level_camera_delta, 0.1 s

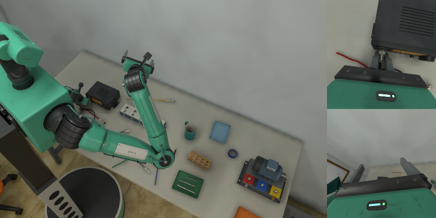R -91 870 917, 1 31 95, 93 34 -12, 110. L -498 1542 1188, 22 85 49, 88 4 -47, 17. Base. Camera 2388, 2 81 59, 100 -2 0

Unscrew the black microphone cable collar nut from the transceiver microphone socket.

R501500501 L501501498477499457493 B500500500
